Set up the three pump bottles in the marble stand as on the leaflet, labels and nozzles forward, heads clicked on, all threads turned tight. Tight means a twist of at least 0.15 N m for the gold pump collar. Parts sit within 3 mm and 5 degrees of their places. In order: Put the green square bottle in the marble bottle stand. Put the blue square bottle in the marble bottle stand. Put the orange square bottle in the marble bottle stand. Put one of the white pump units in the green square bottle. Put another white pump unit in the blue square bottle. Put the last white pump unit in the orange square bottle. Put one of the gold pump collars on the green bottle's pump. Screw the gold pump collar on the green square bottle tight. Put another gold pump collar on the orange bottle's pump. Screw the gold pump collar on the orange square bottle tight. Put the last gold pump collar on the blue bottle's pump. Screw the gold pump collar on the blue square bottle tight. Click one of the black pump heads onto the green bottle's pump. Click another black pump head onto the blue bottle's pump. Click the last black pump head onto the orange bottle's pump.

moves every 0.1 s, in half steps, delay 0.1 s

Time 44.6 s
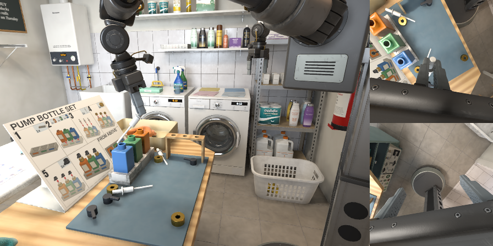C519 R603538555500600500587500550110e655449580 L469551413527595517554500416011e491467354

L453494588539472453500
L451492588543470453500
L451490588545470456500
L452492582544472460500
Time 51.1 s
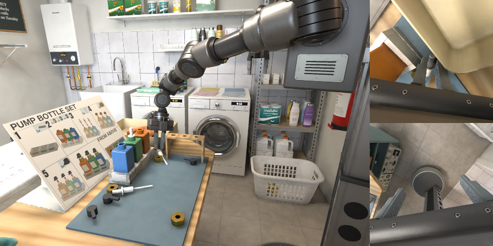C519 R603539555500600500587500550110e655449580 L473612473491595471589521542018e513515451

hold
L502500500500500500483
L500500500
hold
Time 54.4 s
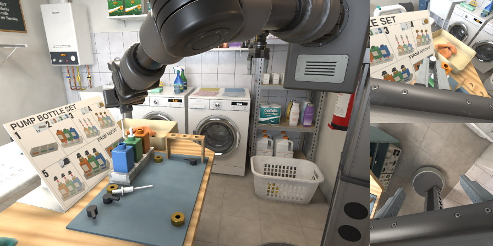C519 R603538554500600500587500550110e655449580 L448549428461539584591500542011e506492324

hold
L498504500502500500500
hold
hold
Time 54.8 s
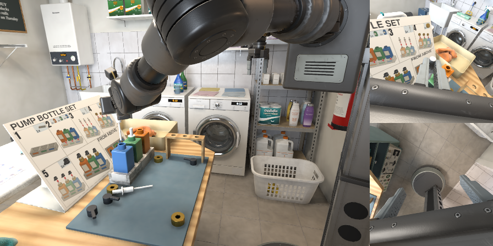C519 R603538555500600500587500550110e655449580 L447550426460532586591499542011e507494323

L502522498e493500507
L505546497e485510518
L502568498e478518527
L502580498
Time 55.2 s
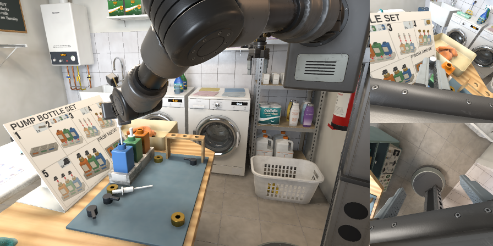C519 R603538555500600500587500550110e654449580 L448556425460533586591499542011e506495324

L500574500
L502566500
L502556500
L500546500e494534517
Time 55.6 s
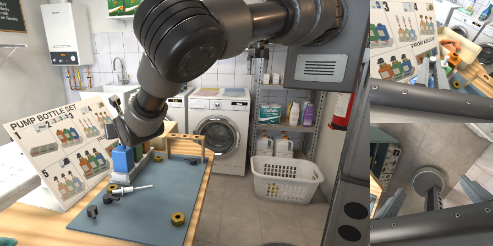C519 R603538555500600500586500550110e655449580 L448570425461533586591499542011e502501331

L500540500
L500536500
L500522500
hold
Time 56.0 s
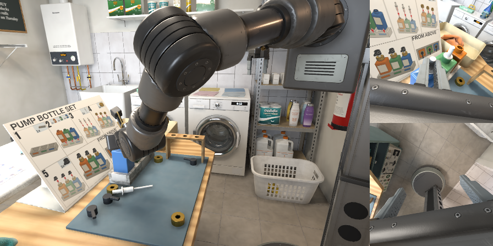C519 R603538555500600500587500550110e655449580 L447578425460533586591499542011e500507334

hold
L502500500500500500500
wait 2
L500500500500500500513
hold
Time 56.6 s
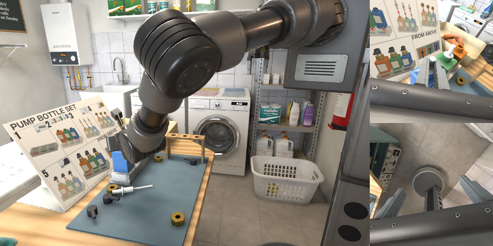C519 R603538555500600500587500550110e655449580 L448578425460532586591500542011e500507334

hold
L500500500
L505496491
L514490472
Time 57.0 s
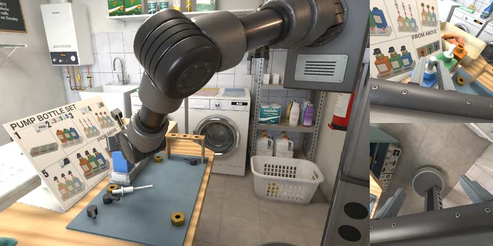C519 R603538555500600500587500550110e655449580 L448579425460532586591500542024e500507334

L518496456489506509504
L517512452466516524500
L512528455449526535500
L508538461440530542500
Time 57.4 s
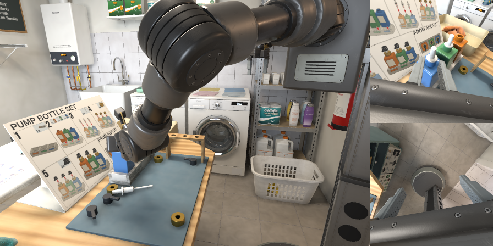C519 R603538554500600500587500550110e655449580 L451579417462540583593515535028e503504329

L503542464439532544500
L503544464437536544500
L503544462438538540500
L503542462438542538500
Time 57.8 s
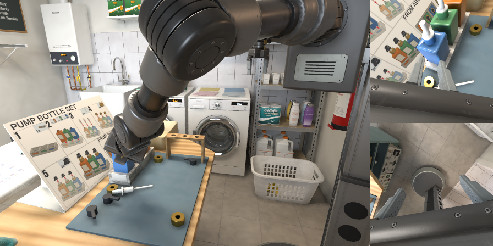C519 R603539555500600500587500550110e655449580 L451588410464561570587550500028e504500327

L503544462438546536500e493498509
L504544460439548532500e488498514
L504544460439550530500
L503540462441552532500e488502516
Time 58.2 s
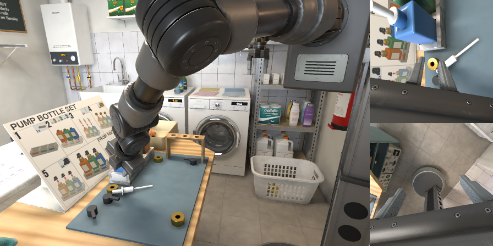C519 R603539555500600500587500550110e655449580 L452596402467579552565559452028e503498329

L502534468449548531500
L502528474462540527500
L500516484475526519500
L499508492489512509500
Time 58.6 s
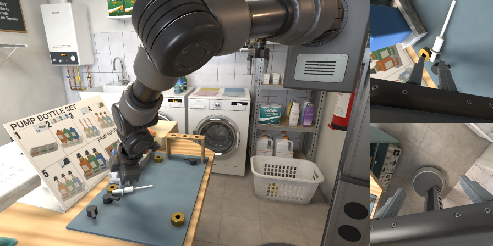C519 R603538555500600500587500550110e655449580 L452603396464586537534549419028e501499331

hold
hold
hold
L493518507
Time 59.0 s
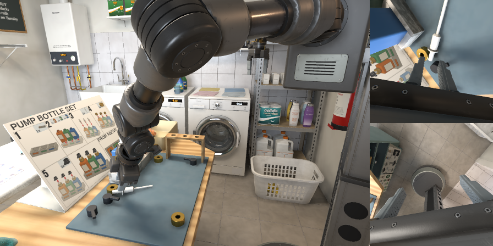C519 R603538555500600500587500550110e655449580 L452603395463586535530547417028e500499332

L484534514
L479546519
L477544519
L486528512
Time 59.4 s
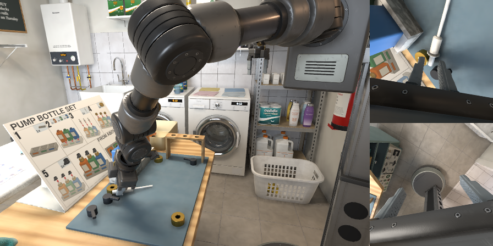C519 R603538555500600500587500550110e655449580 L449610398463586535530547417028e498503337

L495510503
hold
L502498498500500500472
hold
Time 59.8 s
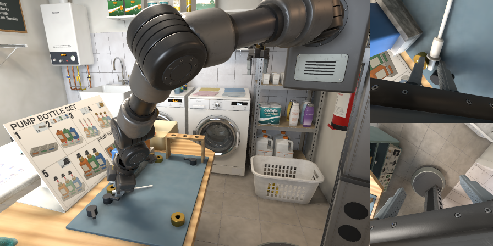C519 R603538555500600500587500550110e655449580 L448613399463586535530547417028e496505340

hold
hold
hold
hold
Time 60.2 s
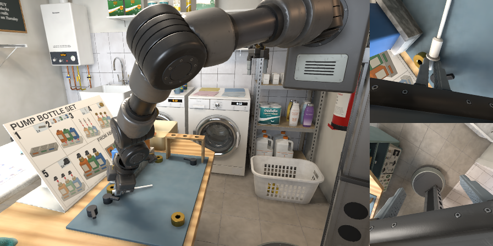C519 R603538555500600500587500550110e655449580 L448612399463586535531547417011e496505340

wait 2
L509480491
L519456482
L530428472
L537412469498500500500
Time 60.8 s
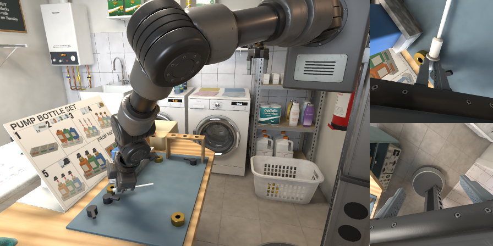C519 R603539555501600500587500550110e655449580 L449609397463586535531547417011e498503336

L536404485493504509500
L529408512485508518500
L513422552475512533500
L498434585470518544500e456490554
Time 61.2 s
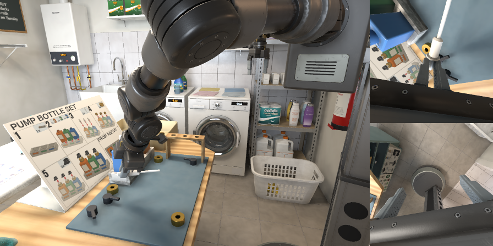C519 R603538554500600500587500550110e654449580 L456591394459585532526545415011e505495325

L492440604470522554500e443498579
L490440604474522555500e444504581
L496450586481520548500e461512565
L498458568488518541500
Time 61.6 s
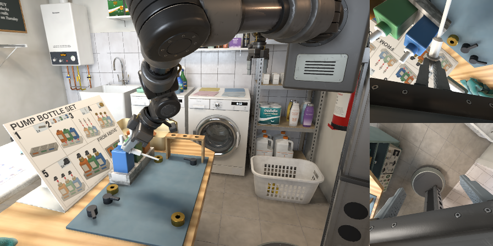C519 R603539555501600500587500550110e654449580 L455578412435572524501532405011e496494337

L498464556493516535500
L498466554496514532500e498538512
L497470548496514528500e498550514
L498474542499512524500e494550525
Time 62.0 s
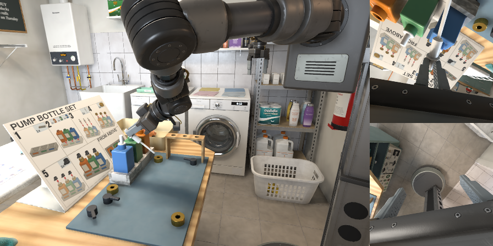C519 R603538554500600500587500550110e655449580 L455571425422556528483523404011e493499344

L495474538501512524500e490548541
L493474533501512524500e487550553
L493474533499510524500e491552551
L494470544500514528500e497562550
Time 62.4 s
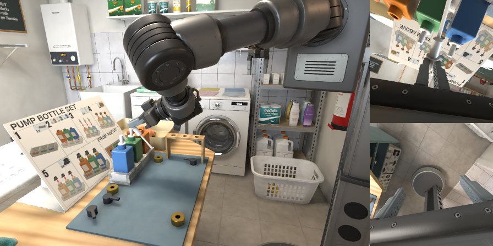C519 R603538555500600500587500550110e654449580 L456566433417544534472519406011e492508350

L495458568502522543500e507582549
L498444589506530555500e516588543
L501434597511534562500e522578531
L503440591514534559500e523564521
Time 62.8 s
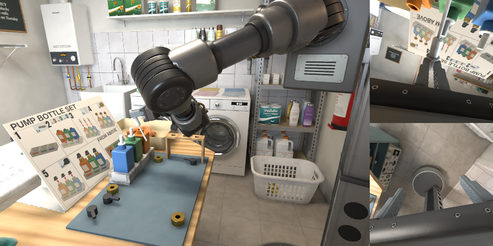C519 R603538555500600500587500550110e655449580 L455559445414522547455510411011e493522360

L506464574514528546500e520550515
L507486551510522532500e516540512
L505498525506512517500
L503500508
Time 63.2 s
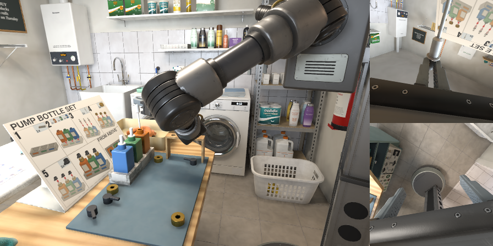C519 R603539555500600500587500550110e655449580 L456551460422492562438500422011e496532363

hold
hold
L500520498502500500500e510516497
L500542498e523534497
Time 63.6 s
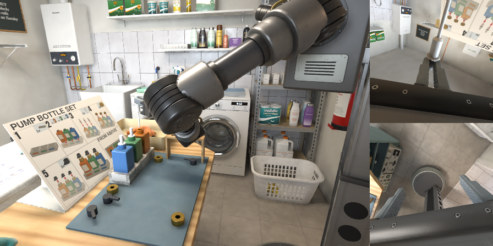C519 R603538555500600500587500550110e655449580 L457551461424489564436499423011e497533364

L501566496
L500574498
L500570500e529548508
L500560502
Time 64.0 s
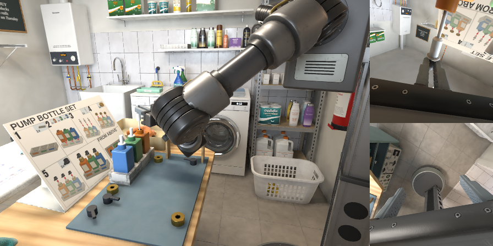C519 R603538555500600500587500550110e654449580 L456562461424488564436500423011e501541365

L502552500500500500500
L502544500
L500540498
L500534500
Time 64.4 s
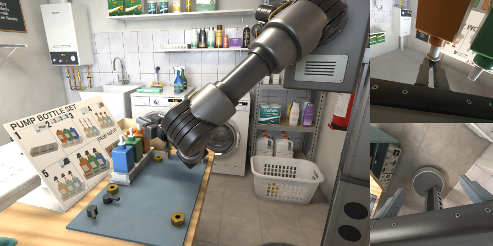C519 R603538555500600500587500550110e655449580 L457573461424488564436500423011e506548367

L500522500
hold
hold
hold
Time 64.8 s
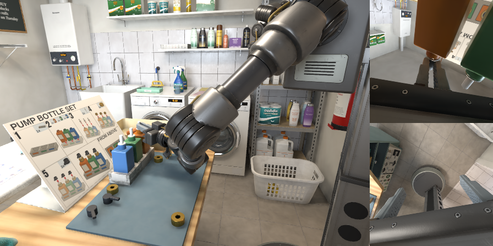C519 R603538555500600500587500550110e655449580 L456578461424488564436500423011e508550368

L500500500500500500514
hold
hold
hold
hold
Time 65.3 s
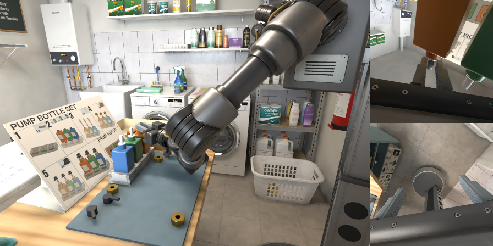C519 R603538555500600500587500550110e655449580 L456578461424488564436500423025e508550368

hold
L509500491
L525502477e516508474
L534492462495502495530e512490445
L529470450486506484500
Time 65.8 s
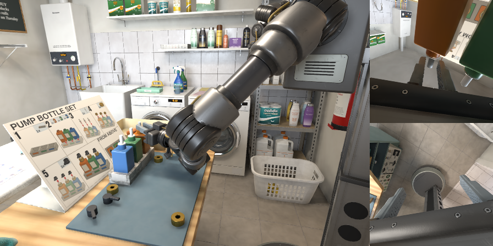C519 R603539555501600500587500550110e655449580 L458578460424488564436500423025e509551366

L520464440476510472500
L516482430465516461500
L513502421458518456500
L510510415454518453500
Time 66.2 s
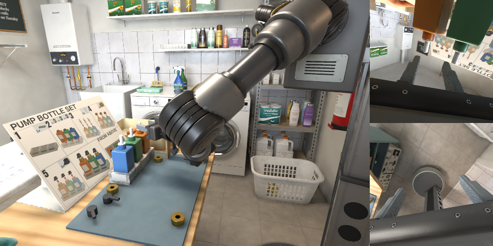C519 R603539555500600500587500550110e654449580 L463573448428511568431500428053e505536348

L507514418452518455500
L501514421451518459500e503374438
L492514424451518461500e501400464
L480516427449516461500
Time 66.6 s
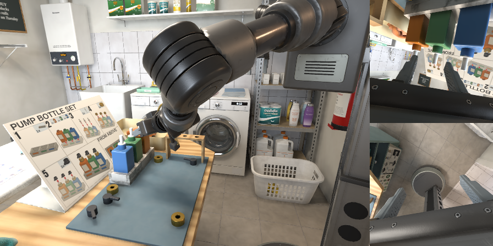C519 R603538554500600500587500550110e654449580 L465575433445550567423499437055e504509330

L468514427447516460500
L457512431445516460500
L447510434443514462500
L438512439441514463500
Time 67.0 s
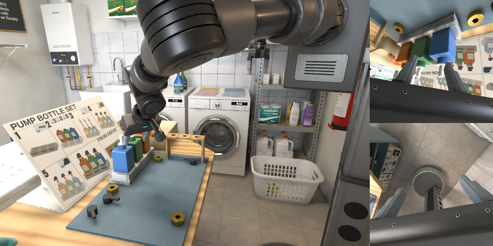C519 R603538555500600500587500550110e654449580 L459578419468582548416499446055e501498331

L435520442440516465500
L438542449444516468500e431484648
L448568456451512475500e445504648
L464590469466508485500e467528619
